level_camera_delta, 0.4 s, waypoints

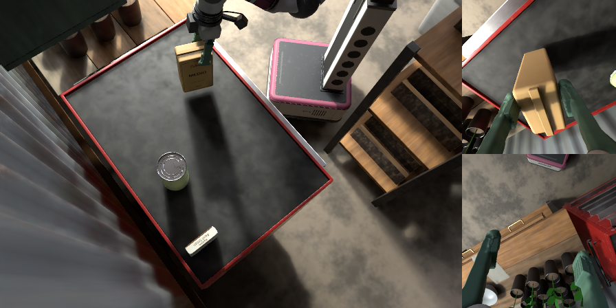R -46 757 1095, 0 100 0, -11 0 -99, 100. L -41 853 575, -14 99 -9, 29 -4 -96, 53. Camera 1030, 4 95 32, 100 -4 0

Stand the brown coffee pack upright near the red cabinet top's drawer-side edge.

R500500500 L508470450482543498490
